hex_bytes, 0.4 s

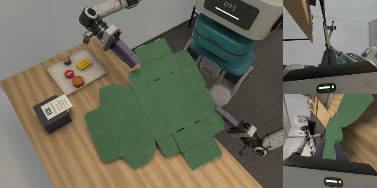R -2 737 618, 73 46 -51, -36 89 29, 40. L 377 880 483, -76 -33 55, 17 -93 -33, 3. Base. Camera 947, 3 85 53, 100 -4 0

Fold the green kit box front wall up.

96EA7E6AEA10865ADBA6B7B08027E77FE7A77D5FFF800800800
